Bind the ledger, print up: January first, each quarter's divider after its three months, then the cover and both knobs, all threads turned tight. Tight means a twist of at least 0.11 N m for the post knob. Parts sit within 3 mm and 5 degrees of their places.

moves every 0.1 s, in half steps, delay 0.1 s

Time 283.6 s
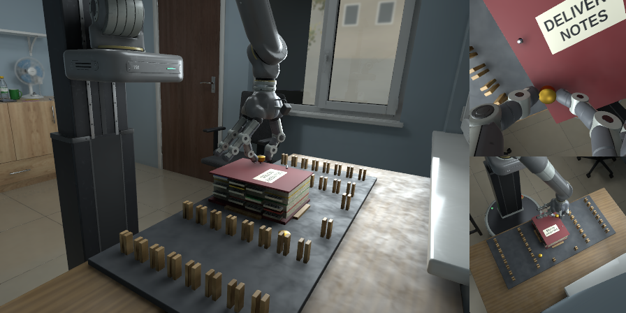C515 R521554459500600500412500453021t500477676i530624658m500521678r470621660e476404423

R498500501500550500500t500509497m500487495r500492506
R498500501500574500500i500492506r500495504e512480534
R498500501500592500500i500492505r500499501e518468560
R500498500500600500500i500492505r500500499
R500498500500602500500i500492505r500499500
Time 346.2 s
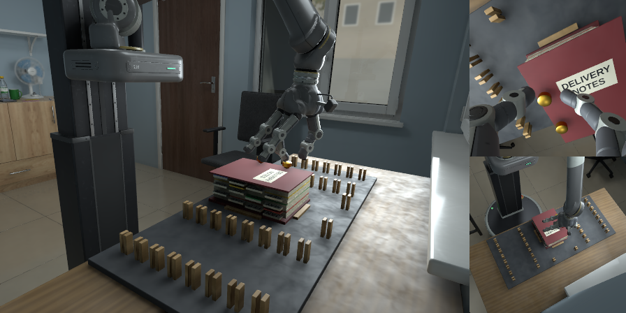C515 R542547440494600506415498448035t500470675i530620660m500528678r470623659e499407488

R528502427517450512500
R523504440513458510500
R517506455511466507500
R511514470507476505500
R507522481505486503500
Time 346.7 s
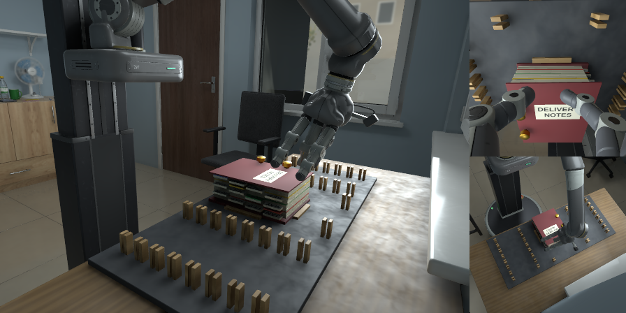C515 R548549424480597513442499418035t500470675i530624657m500528678r470624657e506418468

R504532492
R499538498
R497534503
R497526503
hold
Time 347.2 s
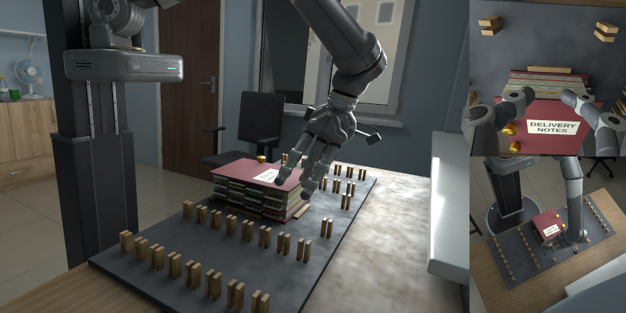C515 R548557422478596515446500416035t500470675i530624658m500528678r470624657e509426464

R498504501
R500500500
hold
hold
R497500500
R496500501
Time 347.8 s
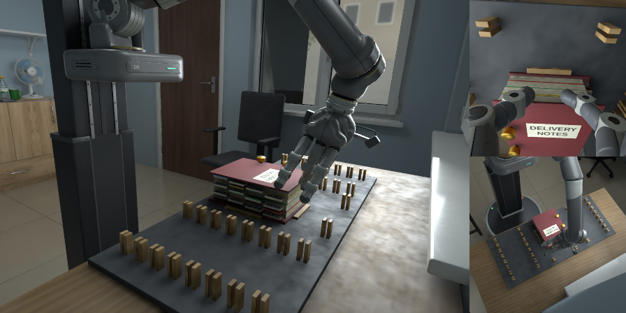C515 R548559422478597514445500416035t500470675i530624658m500528678r470624657e509427464

R497500503
R497498503
hold
R498500501
hold
hold
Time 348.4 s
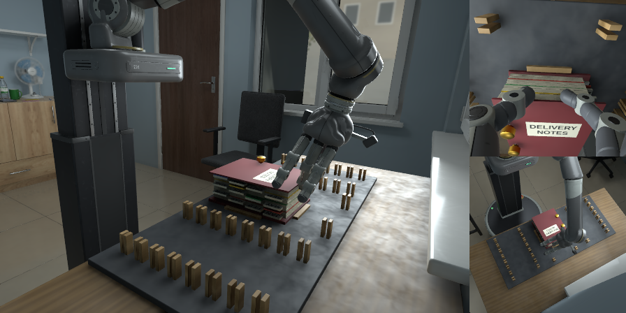C515 R547558423479597514445500416035t500470675i530624658m500528678r470624657e509426464

Rt500499501
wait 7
R500498500t500492500m500508500
R503498497t500484500m500517500
R505496496t500484500m500516500
R505490496
R503476497
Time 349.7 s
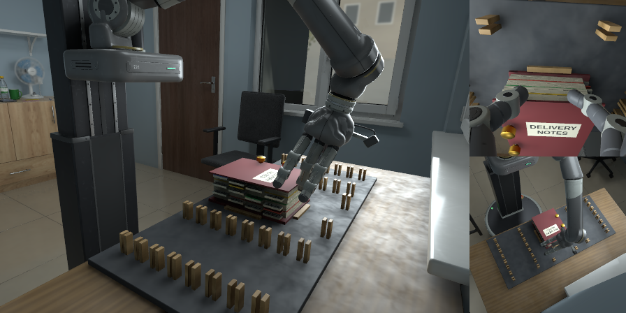C515 R548558423478597514445500416063t500456676i530624658m500543678r470624657e509426464

R500460497
R493454498499498498500
R485454497497498497500
R469456500496500495500
R454456501494500492500
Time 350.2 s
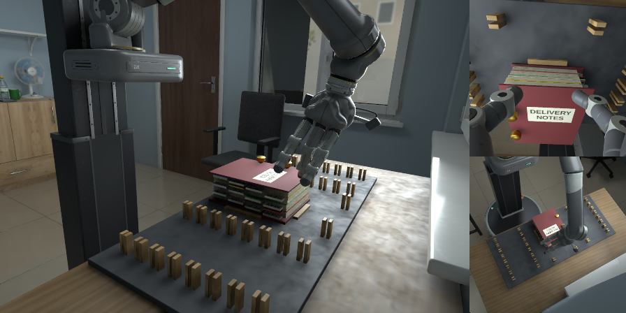C515 R546548422480597513446500416069t500453676i530624658m500545678r470624657e505418466

R438450500493500488500
R426440499491500486500
R419436499491500486500
R420440501490500488500
R432448499491500489500
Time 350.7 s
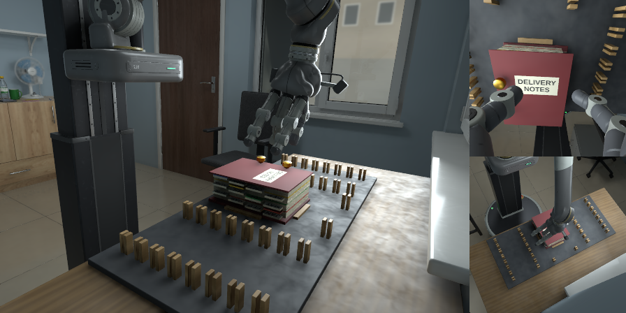C515 R529533422492599506446501416069t500453676i530624658m500545678r470624657e490395471

R445458499494500492500
R460470499496500495500
R475482498497500497500
R487492500
hold
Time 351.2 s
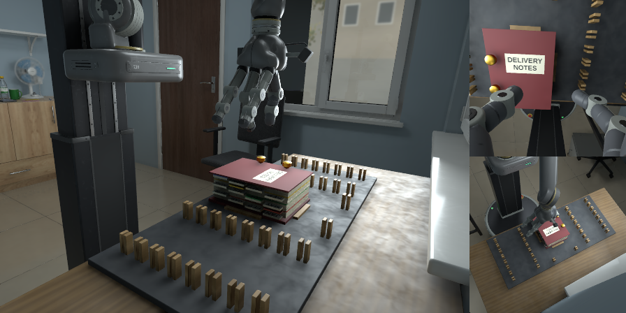C515 R515523421500600500446500416069t500453676i530624658m500545678r470624657e473381474

hold
hold
hold
hold
hold
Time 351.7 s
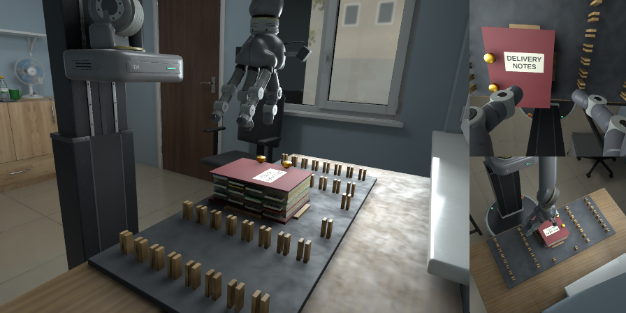C515 R515523421500600500446500416069t500453676i530624658m500545678r470624657e474381474

hold
hold
hold
hold
hold
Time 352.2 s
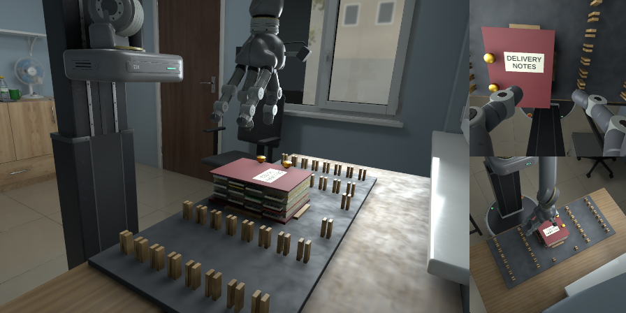C515 R515523421500600500446500416069t500453676i530624658m500545678r470624657e474381474

done
